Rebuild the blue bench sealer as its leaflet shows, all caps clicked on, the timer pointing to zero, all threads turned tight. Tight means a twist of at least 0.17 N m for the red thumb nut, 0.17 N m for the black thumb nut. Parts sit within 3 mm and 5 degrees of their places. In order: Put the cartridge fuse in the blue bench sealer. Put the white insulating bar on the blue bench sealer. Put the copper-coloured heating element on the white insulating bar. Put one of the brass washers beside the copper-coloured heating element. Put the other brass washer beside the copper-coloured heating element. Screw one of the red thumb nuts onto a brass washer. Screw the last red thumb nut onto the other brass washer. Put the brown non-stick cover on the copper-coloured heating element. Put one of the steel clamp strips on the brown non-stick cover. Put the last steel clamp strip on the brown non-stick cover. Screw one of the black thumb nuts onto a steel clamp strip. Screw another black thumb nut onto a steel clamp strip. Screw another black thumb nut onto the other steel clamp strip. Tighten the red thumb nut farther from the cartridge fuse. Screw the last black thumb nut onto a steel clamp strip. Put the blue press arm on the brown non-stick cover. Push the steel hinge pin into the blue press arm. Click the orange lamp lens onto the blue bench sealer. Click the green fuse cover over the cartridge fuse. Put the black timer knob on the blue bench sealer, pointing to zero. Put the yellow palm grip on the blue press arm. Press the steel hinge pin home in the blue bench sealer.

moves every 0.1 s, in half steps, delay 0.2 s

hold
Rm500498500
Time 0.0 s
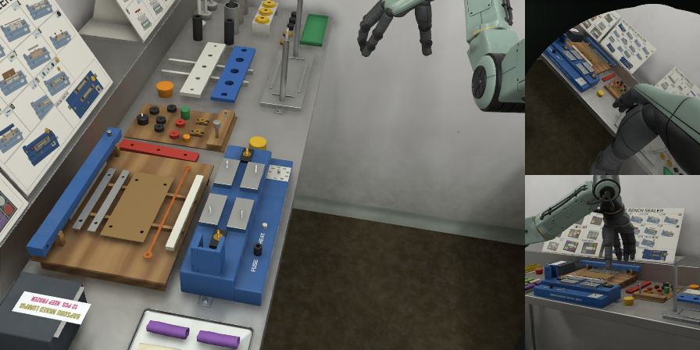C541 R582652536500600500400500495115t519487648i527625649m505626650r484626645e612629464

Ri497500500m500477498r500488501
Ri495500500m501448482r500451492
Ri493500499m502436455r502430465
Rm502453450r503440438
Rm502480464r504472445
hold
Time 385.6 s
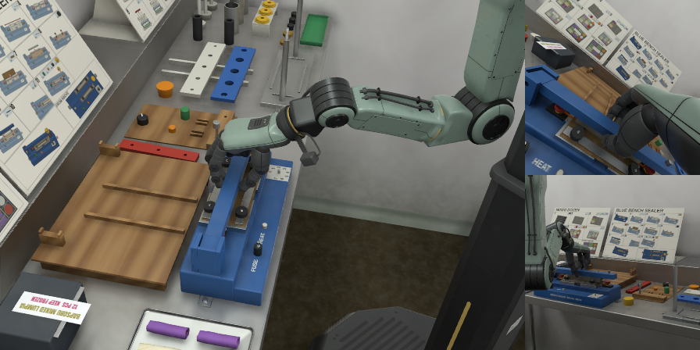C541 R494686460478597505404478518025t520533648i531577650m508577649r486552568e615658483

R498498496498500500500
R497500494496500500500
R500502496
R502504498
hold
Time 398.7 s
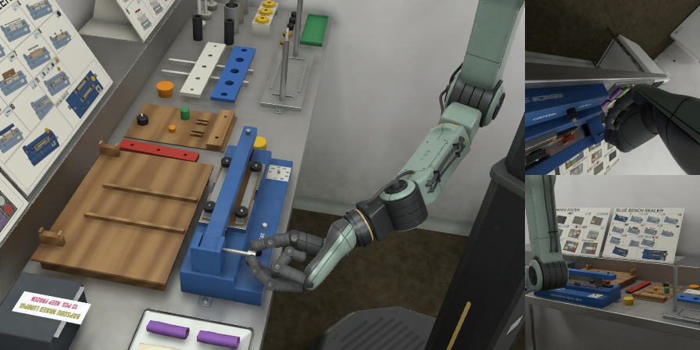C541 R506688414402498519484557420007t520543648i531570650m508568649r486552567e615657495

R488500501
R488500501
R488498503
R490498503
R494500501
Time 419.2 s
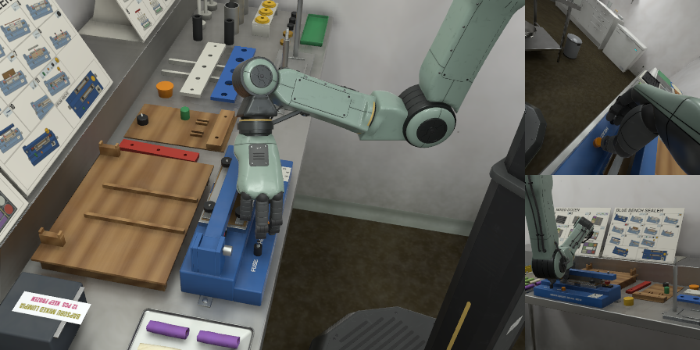C541 R510693442500600500507500400034t519529649i531580650m507584650r487549580e585657478

R477466549500518500500
R471462562500522500500m500499500
R464460575500526498500
R459464585500528500500
R458472589502530500500t500500499
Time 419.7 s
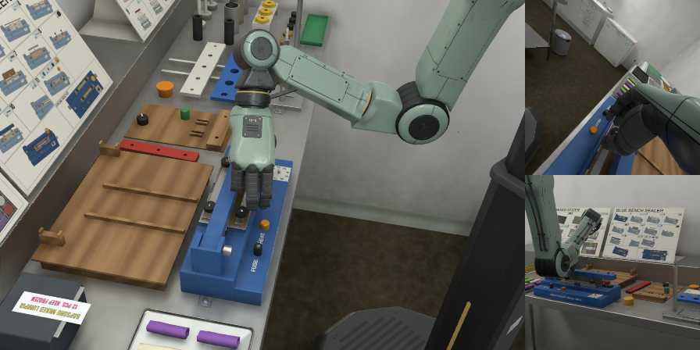C541 R505683452500600500494500400030t519532649i531581650m508581650r487549580e583657480

R458476591502530500500
R458482593502528500500
R456486594502528500500
R454492594502530500500
R456496594502530500500
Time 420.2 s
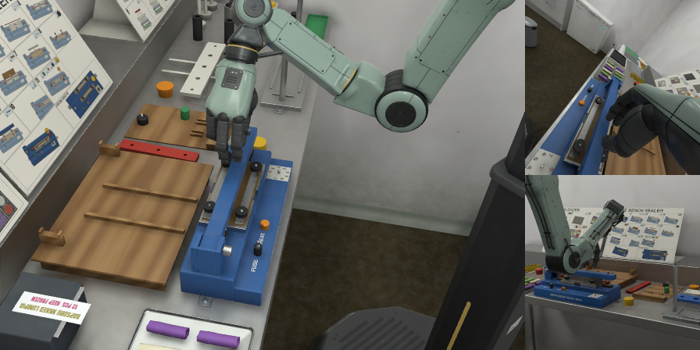C541 R494676476500600499467499406030t519532648i531581650m508581650r487549580e575654487

R456500594502530500500
R456504594502528502500
R456510594502524502500
R456514594502520502500
R456518592502512502500
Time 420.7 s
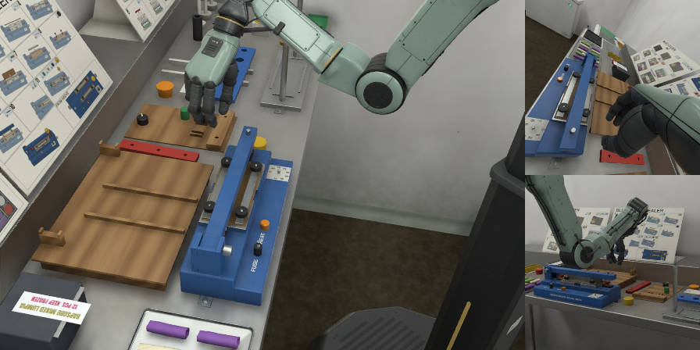C541 R484674500501600499444500417030t519532648i531581650m508581650r487549580e567650497

R456522590
R458528589
R458534587
R463538579
R468538570
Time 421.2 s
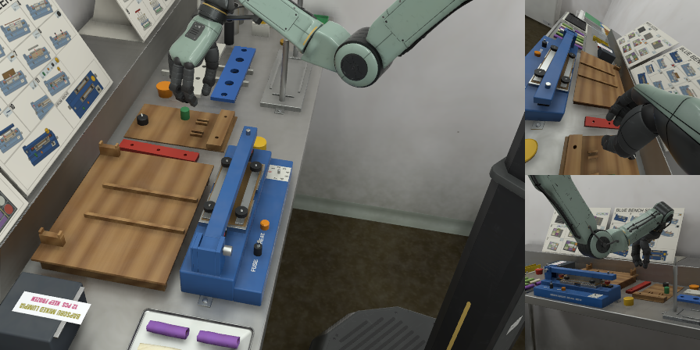C541 R471680528500600499434500425030t519532648i531581650m508581650r487549580e557642510

R471538560
R475538549
R479538543
R482536536
R483534530
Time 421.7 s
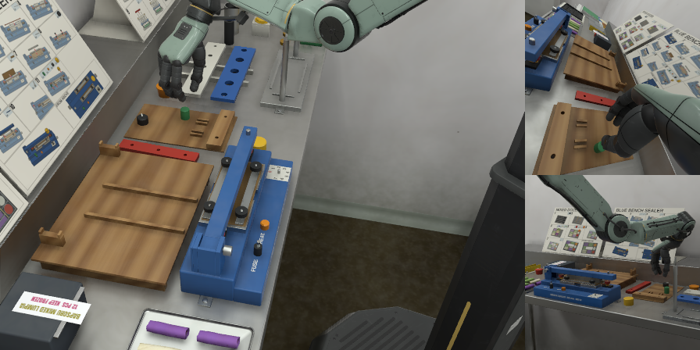C541 R463689546500600499434499425030t519532648i531581650m508581650r487549580e547630522

R490524519
hold
hold
R500500498
hold
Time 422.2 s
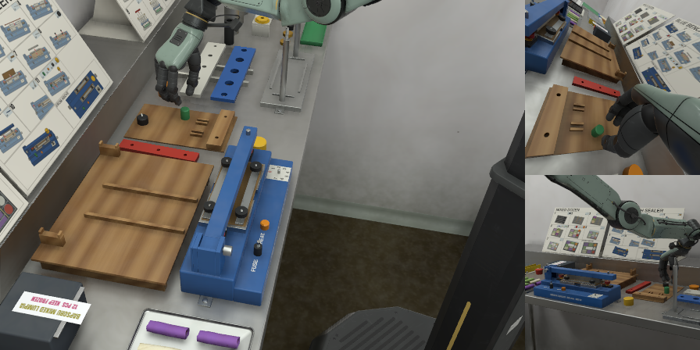C541 R459698554500600500434500425030t519532648i531581650m508581650r487549580e541620529

Rt500499500i500501500m500501500
R502510498
R507524493
R511532489
R509534491
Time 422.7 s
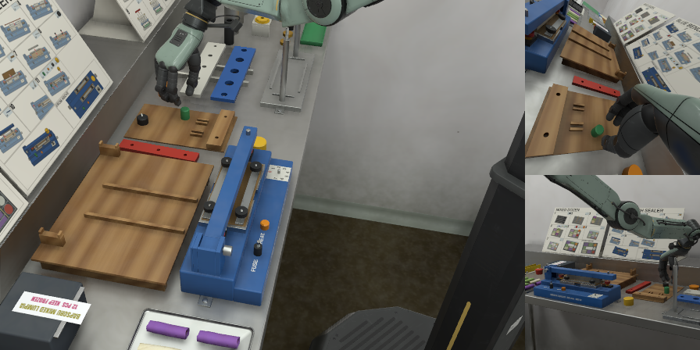C541 R459699554500600500434500425031t519531648i531581650m508581650r487549580e542621529

R506530495
R502522500
R500512500
R500504500
hold
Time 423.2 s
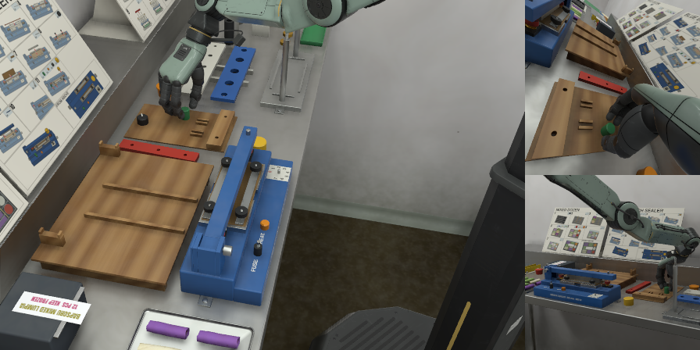C541 R461707552500600500434500425032t519531648i531581650m508582650r487549580e541621529

hold
Rt500501500i500498500m500498500
Rt500504500i500495500m500495500
hold
R500500500t500504500i500495500m500495500
Rt500503500i500495500m500495500
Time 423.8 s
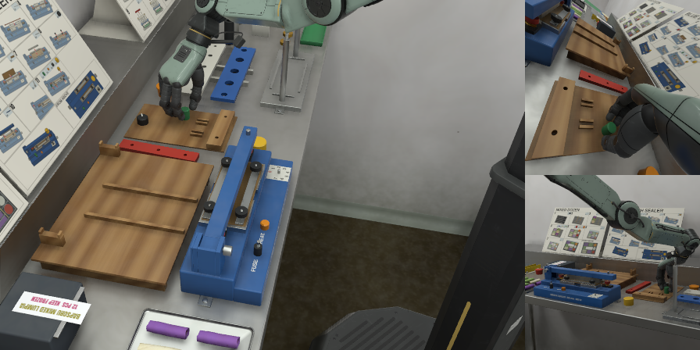C541 R461707552500600500434500425029t519532648i531579650m508580650r487549580e541620529

Rt500503500i500495500m500495500
Rt500503500i500495500m500495500
Rt500499500i500495500m500495500
Rt500503499i500498499m500499499r500500499
Rt501511497i499497498m500497498r500500497
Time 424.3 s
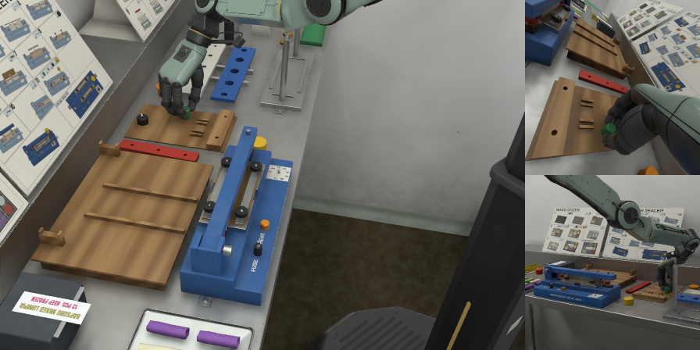C541 R461707552500600500434500425017t519536649i531572650m508572650r487549580e541620529

Rt502518495i499495498m499495497r500500496
Rt502518495i499493498m499493497
R500498500i499491498m499492497r500500497
R500490500t501515496i498490497r500500497
R500482500r500500497
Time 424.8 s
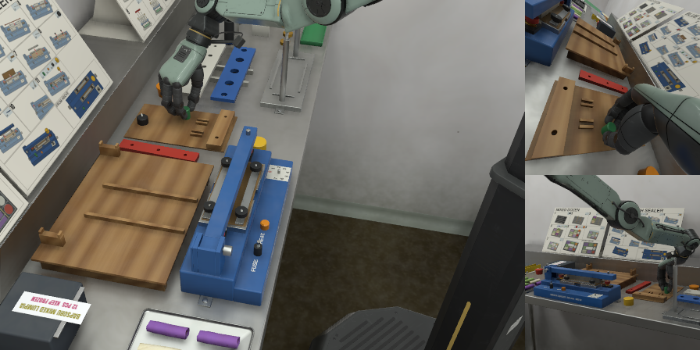C541 R461707552500600500434500425013t520539648i531572650m508572650r487549576e541620529

R500476500r500500497
R502470496r500501497
R505458489
R508448479500498498500r500501497
R514448466500496498500
